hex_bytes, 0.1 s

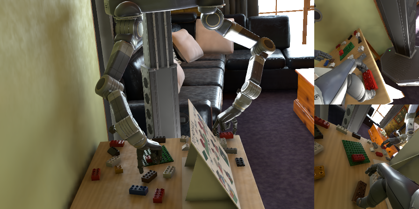R -88 726 1401, 0 100 1, 61 -1 80, 76, tips 15 1 124, 24 92 125, 7 92 126, -10 41 65, -22 39 60. L 263 751 1715, 0 100 0, 100 0 4, 57, tips 15 -11 124, 23 -83 125, 6 -84 125, -10 -40 61, -21 -39 55. Base. Camera 777, -2 32 95, 100 8 0

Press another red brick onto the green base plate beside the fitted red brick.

7EB7DF81980C8107CA34380080080080080080080080080080080080080080080081672274B8027FF7E08DC800800800800800800800800800800800800800800800800800800
